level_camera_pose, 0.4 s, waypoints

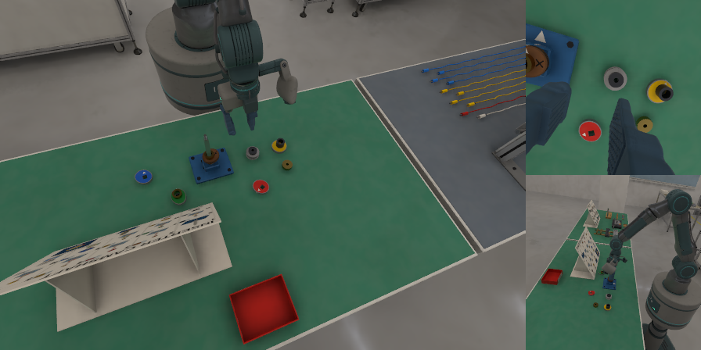R 3 580 467, 9 100 3, 93 -9 35, 40. Base. Camera 746, 6 88 47, 100 -7 0
R501645367509600503593491535040 B500500500

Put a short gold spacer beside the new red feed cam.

R481636359509600504593490535040 B501500500
